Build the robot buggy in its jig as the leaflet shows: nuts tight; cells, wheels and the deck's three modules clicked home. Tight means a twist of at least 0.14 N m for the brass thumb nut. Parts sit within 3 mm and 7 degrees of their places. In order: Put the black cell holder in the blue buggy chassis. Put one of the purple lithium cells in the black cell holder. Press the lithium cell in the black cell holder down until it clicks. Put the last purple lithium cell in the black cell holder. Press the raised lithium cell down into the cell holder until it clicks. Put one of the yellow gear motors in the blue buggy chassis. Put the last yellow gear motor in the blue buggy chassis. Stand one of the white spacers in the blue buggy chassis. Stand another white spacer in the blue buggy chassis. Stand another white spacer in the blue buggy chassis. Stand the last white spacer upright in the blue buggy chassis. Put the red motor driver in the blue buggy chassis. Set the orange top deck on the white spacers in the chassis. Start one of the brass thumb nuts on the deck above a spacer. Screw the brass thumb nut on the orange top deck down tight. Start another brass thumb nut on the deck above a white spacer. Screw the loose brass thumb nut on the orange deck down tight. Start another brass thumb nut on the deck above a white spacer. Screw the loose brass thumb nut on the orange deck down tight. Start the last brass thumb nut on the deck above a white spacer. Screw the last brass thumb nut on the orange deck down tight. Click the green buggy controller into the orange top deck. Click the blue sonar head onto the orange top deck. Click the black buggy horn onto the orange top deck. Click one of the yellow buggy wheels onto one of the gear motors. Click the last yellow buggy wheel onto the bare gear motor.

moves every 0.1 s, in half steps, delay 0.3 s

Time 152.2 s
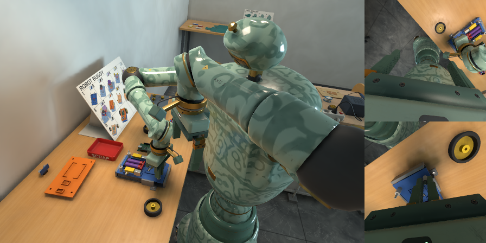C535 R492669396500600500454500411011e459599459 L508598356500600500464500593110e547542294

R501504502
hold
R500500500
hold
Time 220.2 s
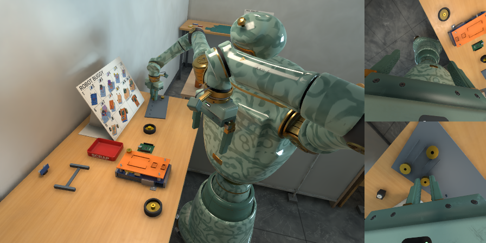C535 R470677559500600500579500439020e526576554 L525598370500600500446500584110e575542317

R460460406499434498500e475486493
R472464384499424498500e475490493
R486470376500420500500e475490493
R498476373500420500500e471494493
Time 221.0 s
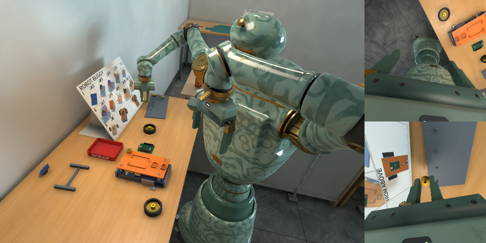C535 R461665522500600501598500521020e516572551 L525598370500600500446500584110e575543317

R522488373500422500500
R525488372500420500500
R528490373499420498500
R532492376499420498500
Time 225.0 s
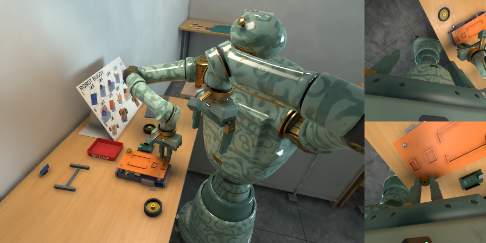C535 R496664415500600500412500547020e456604476 L525598370500600500446500584110e575542317

hold
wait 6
R502502499500550500500
R502504499500598500500
R502506499500620500500e510546509
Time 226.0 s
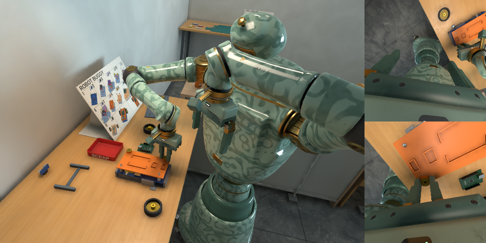C535 R496664415500600500412500547020e456604476 L525598370500600500446500584110e575542317

R503506501500622500500
R503506501500624500500
R503506501499622498500e507524506
R503506501497622499500e504512505
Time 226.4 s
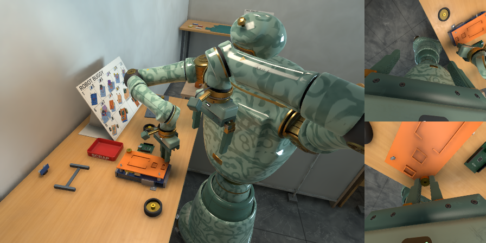C535 R496664415500600500459500591020e458611477 L525598370500600500446500584110e575542317

R503506501500622500500e503506501
R503506501500622500500e503506501
R503506501500624500500e501504502
R503506501500622500500e501504502
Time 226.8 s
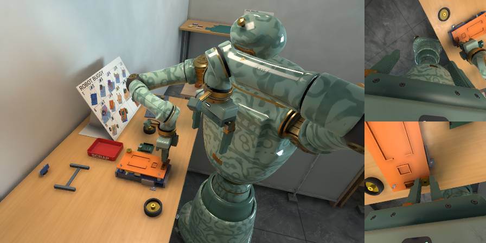C535 R496664416500600500553500585020e459614478 L525598370500600500446500584110e575542317

R503506501500624500500e501504502
R503506501500624500500e501504502
R503506501500622500500e501506502
R503506501500622500500e501506502
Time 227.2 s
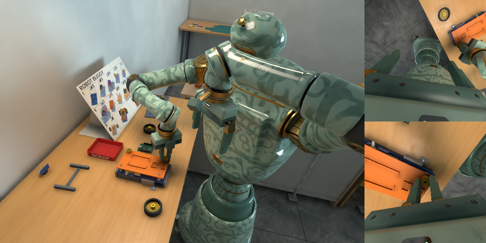C535 R496664416500600500597500524020e459614478 L525598370500600500446500584110e575542317

R503506501500624500500e503506501
R503506501500622500500e502504499
R503506501500622500500e500504500
R503506501500624500500e500504500
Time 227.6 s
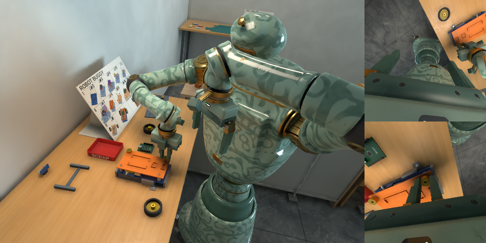C535 R497664416500600500581500441020e459615478 L525598370500600500446500584110e575542317

R502506499499622498500e502504499
R502506499499622498500e500500500
R502506499500622500500e500500500
R502506499500624500500e504510500
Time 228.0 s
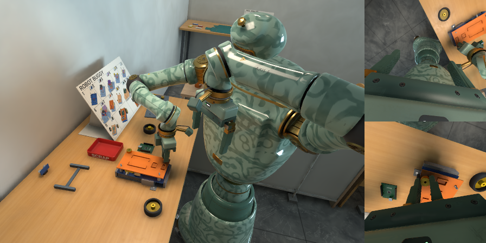C535 R497664415500600500506500400020e459615478 L525598370500600500446500584110e575542317

R502506499500622500500
R502506499500622500500
R502506499497616499500
R502506499497576499500
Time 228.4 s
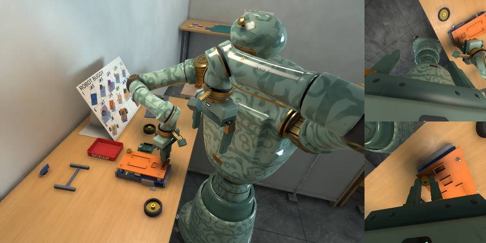C535 R497664415500600500420500439020e460616477 L525598370500600500446500584110e575542317

R503506501500530500500
hold
hold
R500500500500500500500
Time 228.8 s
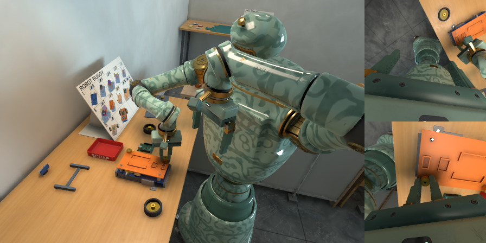C535 R497664415500600500401500490020e462622478 L525598370500600500446500584110e575542317

hold
hold
hold
hold
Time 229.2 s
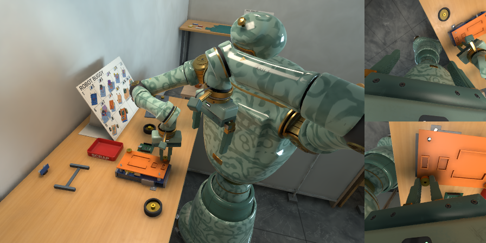C535 R496664415500600500400500490020e462622478 L525598370500600500446500584110e575542317

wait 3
R500500500500492500510
R502502499500452500508
R503504501500406500500
R503502501500382500500
R501500502500380500500
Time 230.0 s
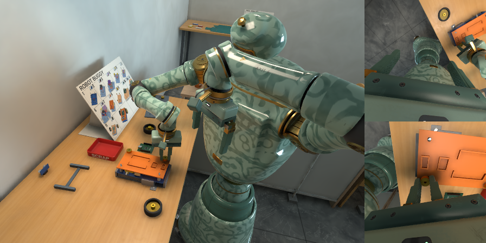C535 R497665415500600500403500477027e461621478 L525598370500600500446500584110e575542317

R500500500500378500500
R501500502500378500500
R503498501500376500500
R501498502500378500500
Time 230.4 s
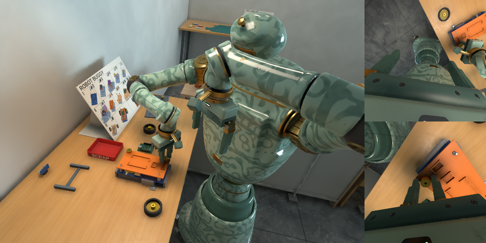C535 R497665415500600500444500417028e458613477 L525598370500600500446500584110e575542317

R500498500500378500500
R500498500500380500500
R500498500500380500500
R501500502500376500500
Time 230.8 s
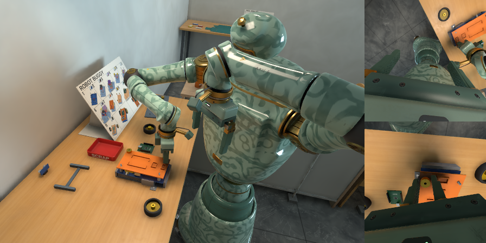C535 R497665416500600500530500405028e456604476 L525598370500600500446500584110e575542317

R503500501500378500500
R502498499500378500500
R500498500500378500500
R500498500500378500500
